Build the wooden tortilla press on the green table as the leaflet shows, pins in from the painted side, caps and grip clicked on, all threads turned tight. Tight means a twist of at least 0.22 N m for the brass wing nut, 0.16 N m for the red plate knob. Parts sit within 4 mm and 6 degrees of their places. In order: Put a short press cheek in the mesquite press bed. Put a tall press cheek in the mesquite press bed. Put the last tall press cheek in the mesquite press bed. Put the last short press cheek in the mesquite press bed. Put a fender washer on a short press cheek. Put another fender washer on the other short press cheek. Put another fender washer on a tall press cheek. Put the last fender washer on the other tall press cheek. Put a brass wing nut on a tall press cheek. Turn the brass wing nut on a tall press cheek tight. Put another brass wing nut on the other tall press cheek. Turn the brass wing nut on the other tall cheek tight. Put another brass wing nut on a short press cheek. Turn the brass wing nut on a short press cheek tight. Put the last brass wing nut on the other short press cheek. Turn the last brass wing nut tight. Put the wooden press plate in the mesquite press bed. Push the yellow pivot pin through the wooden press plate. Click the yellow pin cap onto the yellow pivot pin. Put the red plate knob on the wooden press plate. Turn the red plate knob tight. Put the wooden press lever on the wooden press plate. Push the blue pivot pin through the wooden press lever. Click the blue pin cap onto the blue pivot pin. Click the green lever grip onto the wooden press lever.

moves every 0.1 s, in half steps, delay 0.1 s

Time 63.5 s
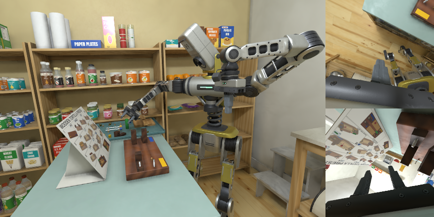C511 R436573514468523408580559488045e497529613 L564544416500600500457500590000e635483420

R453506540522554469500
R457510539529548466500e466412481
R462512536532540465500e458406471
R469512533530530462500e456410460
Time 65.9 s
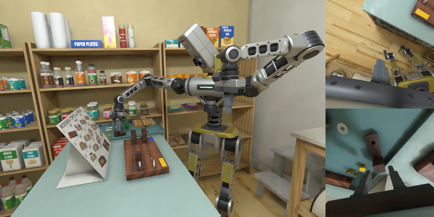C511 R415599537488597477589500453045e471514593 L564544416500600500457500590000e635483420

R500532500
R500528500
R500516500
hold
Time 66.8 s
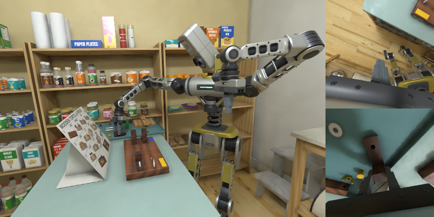C511 R415605537488597477589500454030e469517591 L564544416500600500457500590000e635483420

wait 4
R500468500
R499432496500498502500
R499400481495494511500
R498394460490488522500
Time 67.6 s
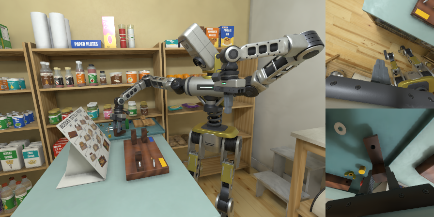C511 R414598537488596477589500454030e471514592 L564544416500600500457500590000e635483420

R492418432484478537500
R492452409479470550500
R497474396476466556500
R506484394474462553500
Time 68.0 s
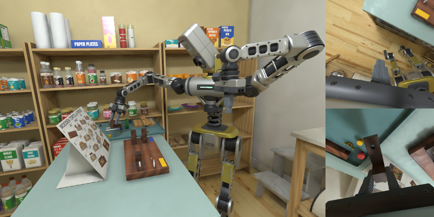C511 R413581524468588464592520466030e475509595 L564544416500600500457500590000e635483420

R519488391475456549500
R529486394476452547500
R536486400475454541500
R540486407478456538500
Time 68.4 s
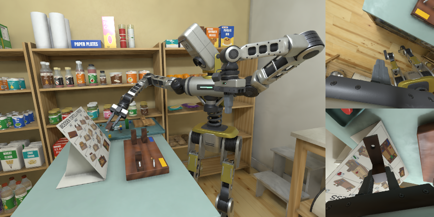C511 R416578501454564438586550488030e472514594 L564544416500600500457500590000e635483420

R538488423483460533500
R534488440489466526500
R531490452492470523500
R530492454493472521500
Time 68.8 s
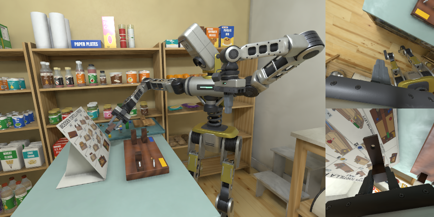C511 R424575484463545419573568504030e469522591 L564544416500600500457500590000e635483420

R524494463496478517500
R518496476497484512500
R514498485498488510500
R514498485498488508500
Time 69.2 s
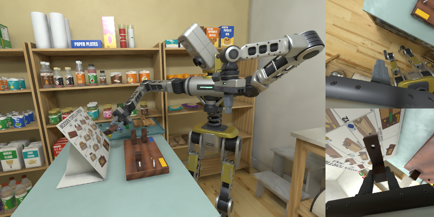C511 R429574477472538412563577513030e467526588 L564544416500600500457500590000e635483420

R515496483498488508500
R515498483498488508500e494506492
R514498485498488508500e494504490
R514498485498490508500e494500492
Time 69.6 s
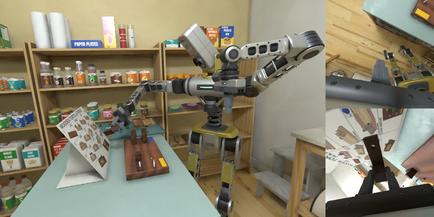C511 R432573473478536409557580518030e465527587 L564544416500600500457500590000e636484420

R514496485498488508500
R514498485498488508500
R530494472499476514500e488498481
R555490452496456524500e472474454 Le500498500
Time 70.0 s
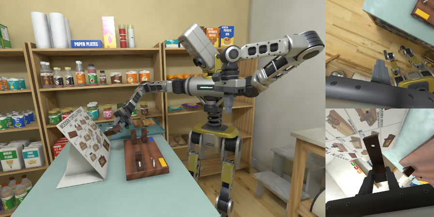C511 R435573470484533407551584521030e464527585 L564544416500600500457500590000e635483420

R575490441492442531500e464468437
R587484433488430540500e462468422
R592486439489426545500e466476421
R585500451494436540500e475496434
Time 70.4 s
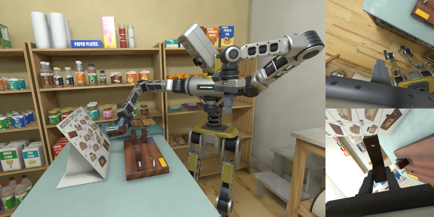C511 R448571459512528405524592530030e458523574 L564544416500600500457500590000e635483420

R576506461498442539500e481496435
R573508465500444541500e484488432
R569510472504444540500e488484433
R563514479511444540500
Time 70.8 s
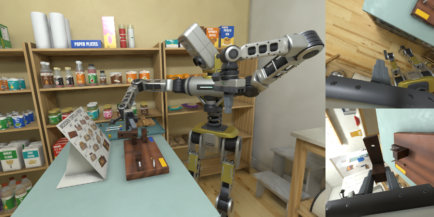C511 R465572450544535417481594530030e454521559 L564544416500600500457500590000e635483420

R555518485515444539500e497470423
R551520486517444537500
R544518488517446537500
R538516489519446540500e514470413
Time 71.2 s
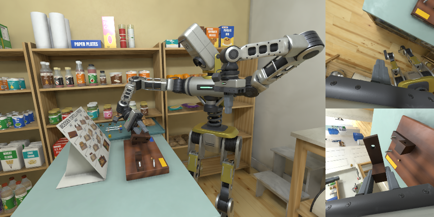C511 R478575446561557444445580522030e453516542 L564544416500600500457500590000e635483420

R529516491520448544500
R521516491521452547500
R511512490525458550500e536464416
R504510493526462552500e541470418
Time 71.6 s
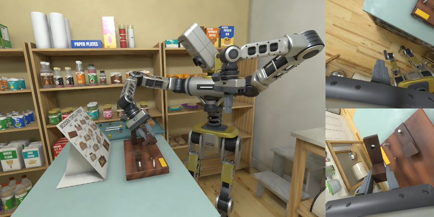C511 R484579444554581478417556505030e457508523 L564544416500600500457500590000e635483420

R498510493528466552500e547476419
R494508492530466553500e554482419
R494508492529470549500e553494423
R495514495527472542500e553502431
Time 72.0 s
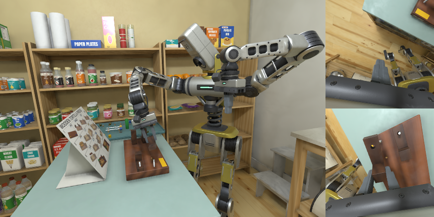C511 R484581442520598508403521489030e467503506 L564544416500600500457500590000e635483420

R497524497521480530500e543512445
R499534498514488518500e526522463
R498530500506494510500e509522482
R500516500
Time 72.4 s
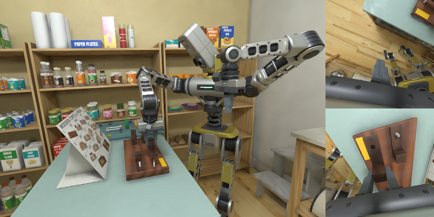C511 R483586441495597524403501476030e476505494 L564544416500600500457500590000e635483420

hold
hold
hold
R500502502
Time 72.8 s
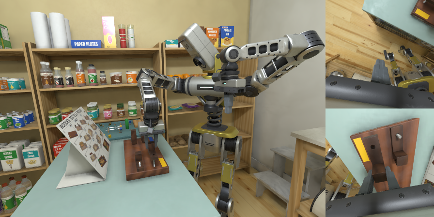C511 R483588441493597525403499475030e476507493 L564544416500600500457500590000e635483420

R500504502500500498500
R500508502
R500510500
R498510500
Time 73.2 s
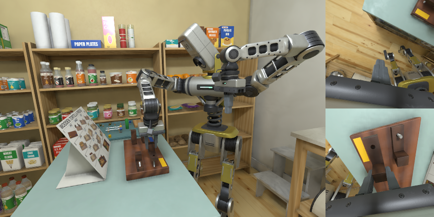C511 R483589442494597525403500475030e476508493 L564544416500600500457500590000e635483420

R500510500
R500510500
R500510500
R500510500
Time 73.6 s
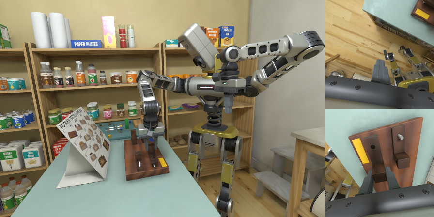C511 R483591441494597525403500475030e476509493 L564544416500600500457500590000e635483420

R500510500
R500510500
R500510500
R500510500
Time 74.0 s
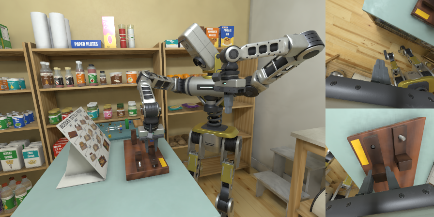C511 R483593441494597525403500475030e476510492 L564544416500600500457500590000e635483420

R500510500
R500510500
R500510500
R500510500
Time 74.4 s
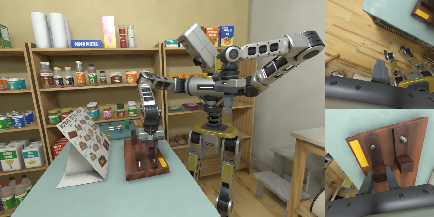C511 R483595441494597525403500475030e476511492 L564544416500600500457500590000e635483420

R500510500
R500510500e496516499
R502510500e494520500
R500508500
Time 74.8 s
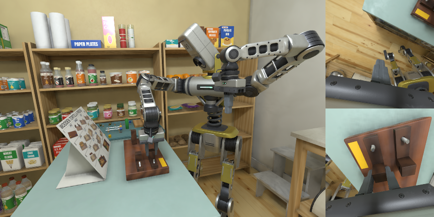C511 R483598441494597525403500475030e476513492 L564544416500600500457500590000e635483420

hold
hold
hold
R500500500
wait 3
R500500500500500500514
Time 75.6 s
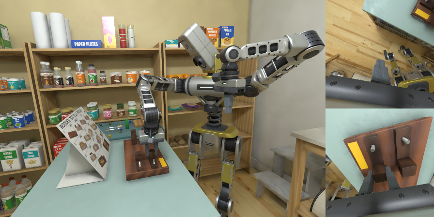C511 R483598441494597525403500475030e475515492 L564544416500600500457500590000e635483420

hold
hold
hold
R500498500
R498472501500502500500
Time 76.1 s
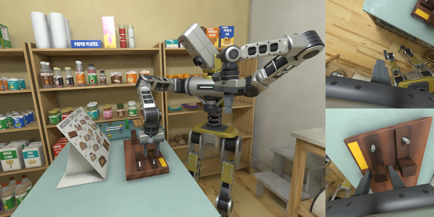C511 R483598441494597525403500475044e475515492 L564544416500600500457500590000e635483420

R495444503500504498500
R478436513498514493500
R461448525495524488496
R448470532496530484500
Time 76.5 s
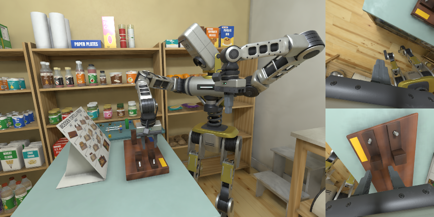C511 R480587443498597524402503482043e473510496 L564544416500600500457500590000e635483420

R446488534496532483500
R446498536498534483500
R445500540498534485500
R443500545500534485500
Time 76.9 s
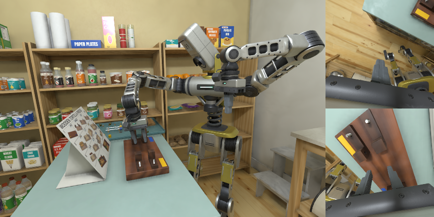C511 R469585451516597520401515505040e464510507 L564544416500600500457500590000e635483420

R442500551499536487500
R440500557499536487500
R439500561499536489500e476504564
R438500565501536490500e481502565
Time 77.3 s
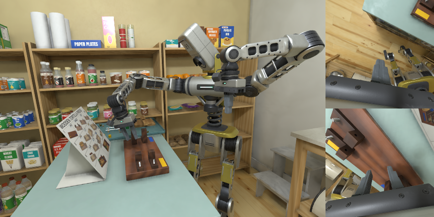C511 R456585462529595513408524531040e457513521 L564544416500600500457500590000e636483420

R439498569502536492500
R439500577502536492500
R440500582501536494500e487520577
R443500589503536495500
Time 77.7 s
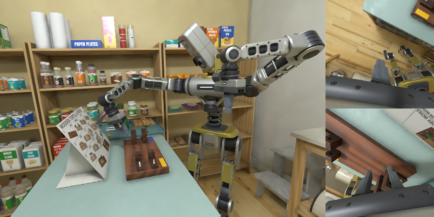C511 R443584478537593504421529554040e454514536 L564544416500600500457500590000e635483420

R444500591505536497500
R448500592504534499500
R449500594504534499500
R453500597506532500500
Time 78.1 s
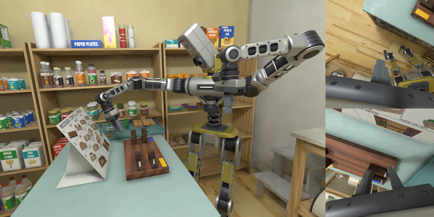C511 R432584497539592496439529573040e453517553 L564544416500600500457500590000e635483420

R456500600506532501500
R459500599506530501500
R462500602508530502500
R464500602507530504500
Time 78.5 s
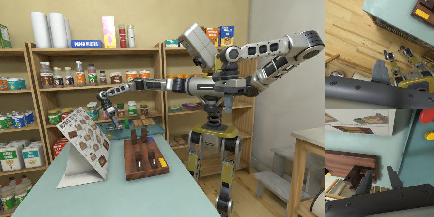C511 R422584519537592491458526587040e456520567 L564544416500600500457500590000e635483420

R465500605507528504500
R469502606507528506500
R472502604509528506500
R473502607509526506500
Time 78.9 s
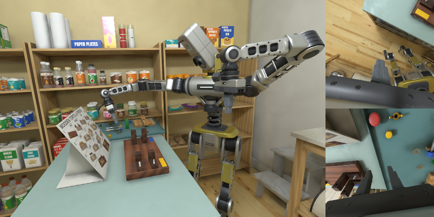C511 R416585541532594488477520595040e461523579 L564544416500600500457500590000e635483420

R477500608509526506500
R479500608508526508500
R481502609510526511500
R485502610510526511500
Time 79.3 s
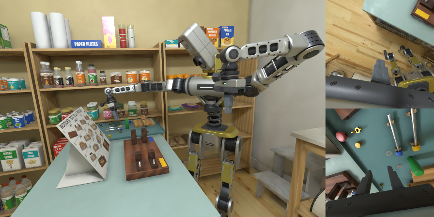C511 R411585564524596488495514599040e466527588 L564544416500600500457500590000e635483420

R487502610512526511500
R489502611512526511500
R490500611512524511500e521514522
R494502612511524513500e521518522
